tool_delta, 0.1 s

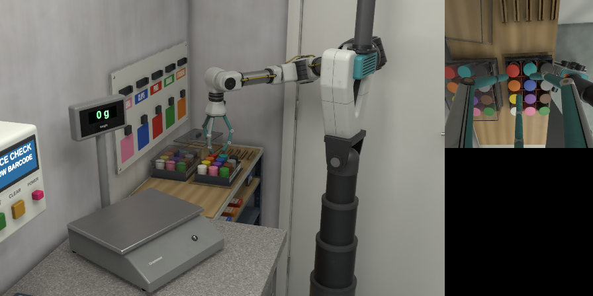R -28 771 2077, -3 100 -1, 65 1 -76, 56, tips 0 -34 199, 30 18 200, -30 17 200. Base. Camera 878, 0 35 94, 100 0 0

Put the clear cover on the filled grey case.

R529434495503499488501t500500500i501500500m500500500 B500500500
